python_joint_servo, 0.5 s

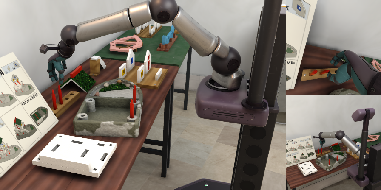R joints -35 52 -28 60 -8 47 55, 724 175 141, 0 0 -100, 88 -48 0, 34, tips 15 23 124, 24 71 125, 7 71 125, -9 40 66, -21 39 60. Torso joints 645. Camera 50 1208 635, 25 -87 -43, -96 -29 1
arm.servo_j([-0.614, 0.913, -0.496, 1.049, -0.134, 0.813, 0.957])
arm.gripper.move(0.034)
arm.move_thumb(0.015, 0.023, 0.124)
arm.move_index(0.024, 0.071, 0.125)
arm.move_middle(0.007, 0.071, 0.125)
arm.move_ring(-0.009, 0.040, 0.066)
arm.move_little(-0.021, 0.039, 0.060)
torso.move(0.645)

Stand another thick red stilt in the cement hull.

arm.servo_j([-0.625, 0.955, -0.501, 1.090, -0.136, 0.740, 0.993])
arm.gripper.move(0.023)
arm.move_thumb(0.015, 0.029, 0.124)
arm.move_index(0.024, 0.066, 0.125)
arm.move_middle(0.006, 0.067, 0.125)
arm.move_ring(-0.010, 0.040, 0.066)
arm.move_little(-0.020, 0.039, 0.060)
